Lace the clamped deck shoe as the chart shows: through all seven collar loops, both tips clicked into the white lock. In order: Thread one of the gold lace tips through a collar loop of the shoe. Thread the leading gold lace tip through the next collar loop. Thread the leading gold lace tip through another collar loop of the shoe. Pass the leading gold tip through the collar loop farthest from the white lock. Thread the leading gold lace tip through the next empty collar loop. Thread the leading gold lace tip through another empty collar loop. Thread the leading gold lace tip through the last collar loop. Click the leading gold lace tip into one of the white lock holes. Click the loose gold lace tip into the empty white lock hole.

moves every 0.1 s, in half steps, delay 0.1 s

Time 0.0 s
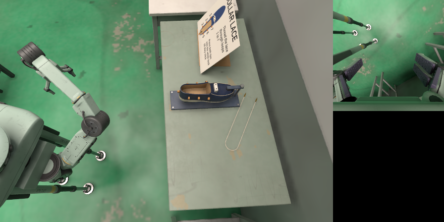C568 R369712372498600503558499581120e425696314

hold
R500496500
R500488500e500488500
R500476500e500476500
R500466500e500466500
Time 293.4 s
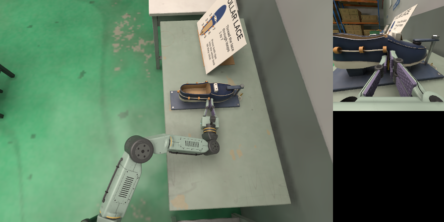C568 R559731352509508599600501490005e474684284

hold
hold
R499498488
R500494471
R523476448504506499500
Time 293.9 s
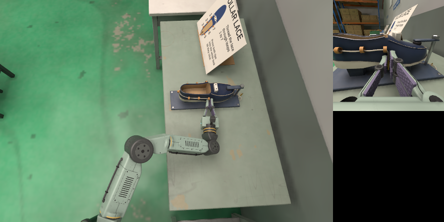C568 R559731351509508599600501490005e474683284

R544456436510510497500e511498495
R554444439508508498500e519500493
R553438446504504499500e527486484
R553434452504502499500
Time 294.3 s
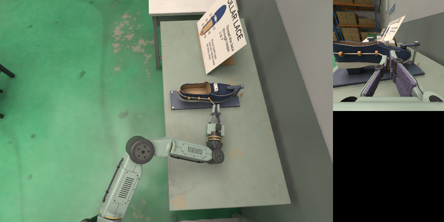C568 R568722338515504599599500485005e478681282

R553436452504504499500
R553436452
R551438451502504499500
R551436451504504499500
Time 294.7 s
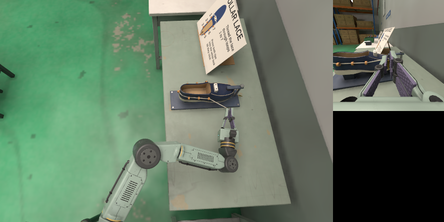C568 R581706327517501599599500483005e485677277

R549436453e537476469
R549438453504502499500e536480467
R553436452504504499500e534498474
R551438453502504499500e535504476
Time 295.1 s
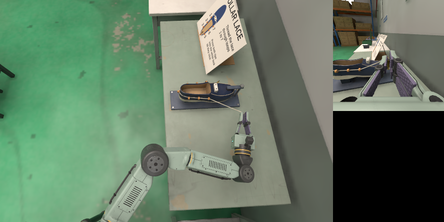C568 R590694318519499598598499481005e493674270

R549436453504504499500
R551436451
R545444460504504499500
R507480504e499502502
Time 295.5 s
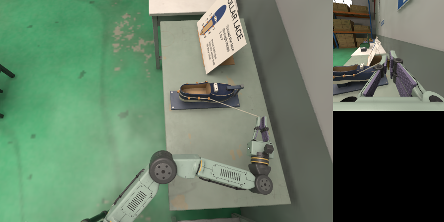C568 R601680308521498598598499479005e501672263

R466516551e462520544
R445538578e443522557
R443540580e443514549
R446538575e447510542
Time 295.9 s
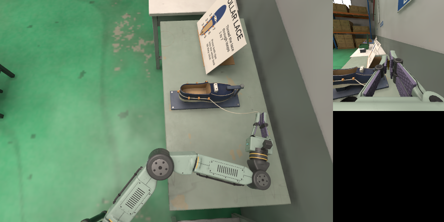C568 R594684318522496598598499478005e491675273

R446538575e446510538
R445538578e448512535
R446538575e448512531
R446538575
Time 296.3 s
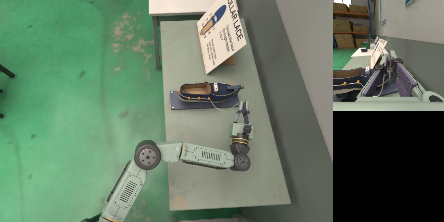C568 R583692334522496598598499478005e479678280

R446538575
R446536575
R449534570
R464530556
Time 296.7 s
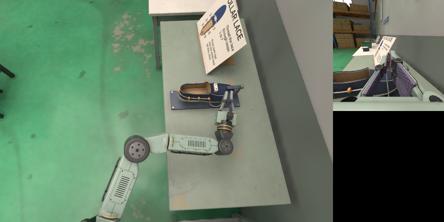C568 R570701352522497598598499478005e469682285

R479526543e485508506
R489522534
R490518532
R493512521
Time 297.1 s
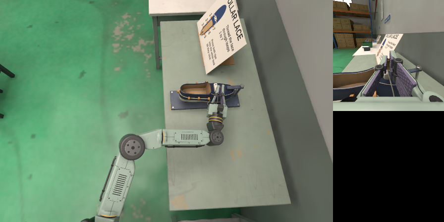C568 R566705360522496598598499478005e467684286

hold
hold
hold
hold
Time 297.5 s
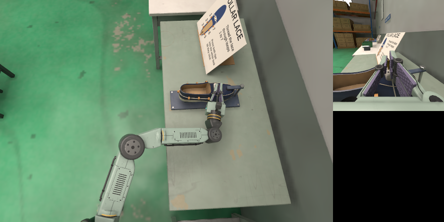C568 R566706362522497598598499478005e466685287

hold
hold
hold
hold
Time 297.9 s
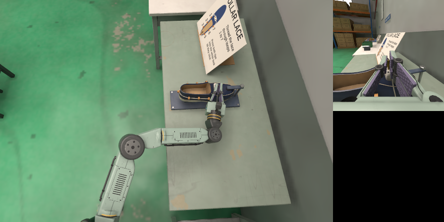C568 R566706362522497598598499478005e466685287

hold
hold
hold
hold
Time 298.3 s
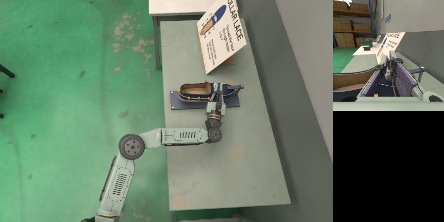C568 R566706362522497598598499478005e466685287

hold
hold
hold
hold
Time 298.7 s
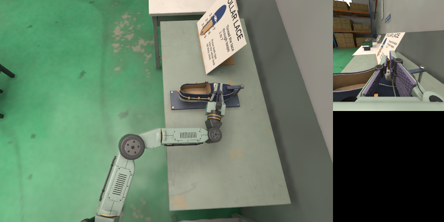C568 R566706362522497598598499478005e466685287

hold
hold
hold
hold
